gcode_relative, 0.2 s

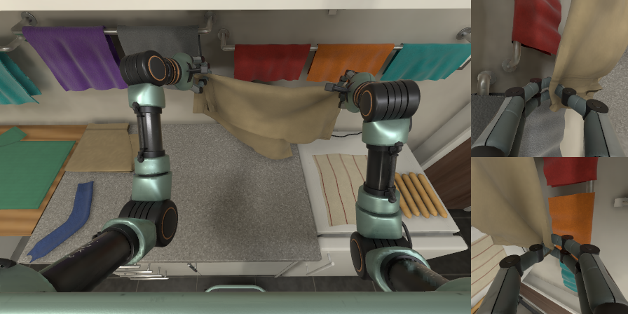R 630 -307 536, 85 -13 -51, 50 -13 86, 0, tips 0 -6 144, 12 7 146, -12 6 147. L 704 91 537, 76 -40 -51, -56 -1 -83, 1, tips 0 15 144, 12 -2 147, -12 -3 146. Base. Head 0 54. Camera 128 -1 909, 58 0 -81, 0 -100 0

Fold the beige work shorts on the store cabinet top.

T1 G91 G1 X-13.2 Y14.9 Z-21.7 A2.1 B1.9 C-0.3 S0.0
T2 G91 G1 X0.8 Y9.9 Z-22.2 A2.1 B1.2 C-0.8 S0.0
